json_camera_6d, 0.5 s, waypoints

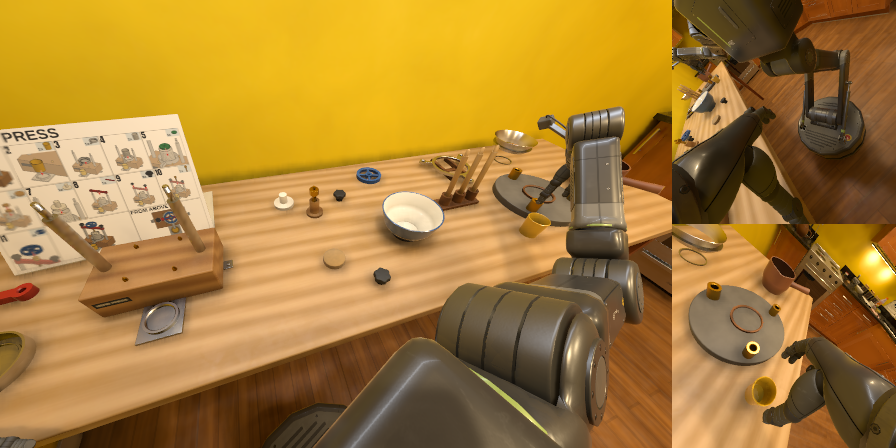R 585 -72 626, -4 71 71, 96 -16 22, 83, tips 15 -2 124, 23 96 126, 6 95 125, -10 40 66, -22 39 60. L -416 303 246, -4 71 70, -100 1 -7, 96, tips 15 37 106, 21 -129 107, 4 -130 108, -13 -131 105, -31 -125 83. Base. Head -42 42. Camera 494, 4 -71 -70
{"right": {"position": [0.585, -0.072, 0.626], "rotation": [-0.265, -0.689, 0.674, 0.963, -0.159, 0.216], "gripper": 0.083, "thumb": [0.015, -0.002, 0.124], "index": [0.023, 0.096, 0.126], "middle": [0.006, 0.095, 0.125], "ring": [-0.010, 0.040, 0.066], "little": [-0.022, 0.039, 0.060]}, "left": {"position": [-0.416, 0.303, 0.246], "rotation": [0.058, 0.705, -0.706, -0.997, 0.009, -0.073], "gripper": 0.096, "thumb": [0.015, 0.037, 0.106], "index": [0.021, -0.129, 0.107], "middle": [0.004, -0.130, 0.108], "ring": [-0.013, -0.131, 0.105], "little": [-0.031, -0.125, 0.083]}, "base": [0.000, 0.000, 0.000], "head": [-0.732, 0.731]}

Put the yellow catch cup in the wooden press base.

{"right": {"position": [0.587, -0.039, 0.650], "rotation": [-0.204, -0.698, 0.686, 0.978, -0.116, 0.173], "gripper": 0.083, "thumb": [0.015, -0.003, 0.124], "index": [0.023, 0.096, 0.126], "middle": [0.006, 0.096, 0.125], "ring": [-0.010, 0.041, 0.066], "little": [-0.021, 0.039, 0.060]}, "left": {"position": [-0.410, 0.327, 0.267], "rotation": [-0.037, 0.703, -0.710, -0.999, -0.055, -0.002], "gripper": 0.096, "thumb": [0.015, 0.037, 0.106], "index": [0.021, -0.129, 0.107], "middle": [0.004, -0.130, 0.108], "ring": [-0.013, -0.131, 0.105], "little": [-0.031, -0.125, 0.084]}, "base": [0.000, 0.000, 0.000], "head": [-0.732, 0.732]}
